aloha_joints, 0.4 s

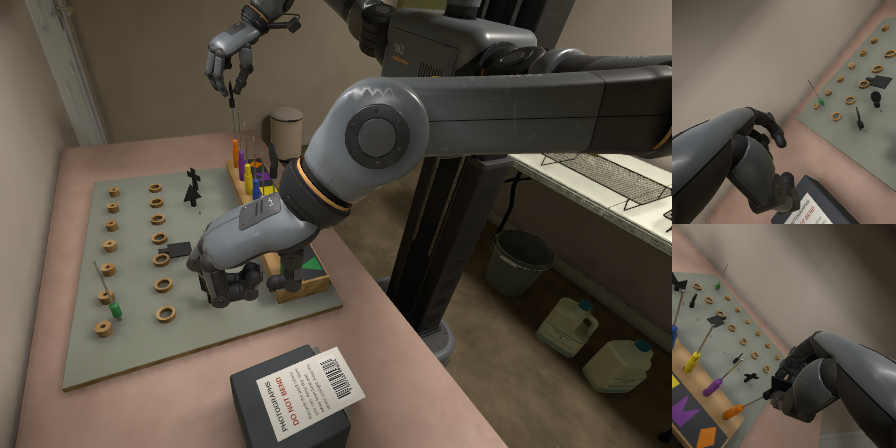R joints 77 104 -63 130 -98 58 -140, 469 -204 1067, 9 -7 -99, 97 22 7, 14, tips 17 32 123, 25 64 124, 6 61 124, -13 42 60. L joints 58 102 -60 118 89 -45 21, 571 352 1023, 0 0 -100, -96 28 0, 20, tips 17 -21 108, 26 -72 109, 6 -44 74, -13 -40 66. Torso joints 631. Base. Camera 621 606 1315, -40 -69 -60, -90 43 10
[1.007, 1.784, -1.039, 2.066, 1.548, -0.787, 0.366, 0.21, 0.017, -0.021, 0.108, 0.026, -0.072, 0.109, 0.006, -0.044, 0.074, -0.013, -0.040, 0.066, 1.344, 1.815, -1.092, 2.277, -1.706, 1.018, -2.450, 0.14, 0.017, 0.032, 0.123, 0.025, 0.064, 0.124, 0.006, 0.061, 0.124, -0.013, 0.042, 0.060, 0.631, 0.000, 0.000, 0.000]

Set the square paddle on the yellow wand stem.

[1.007, 1.786, -1.039, 2.067, 1.549, -0.786, 0.366, 0.21, 0.017, -0.021, 0.109, 0.026, -0.072, 0.108, 0.006, -0.044, 0.075, -0.013, -0.040, 0.067, 1.368, 1.820, -1.065, 2.260, -1.656, 1.052, -2.478, 0.17, 0.017, 0.030, 0.123, 0.025, 0.063, 0.125, 0.006, 0.063, 0.124, -0.013, 0.040, 0.065, 0.631, 0.000, 0.000, 0.000]
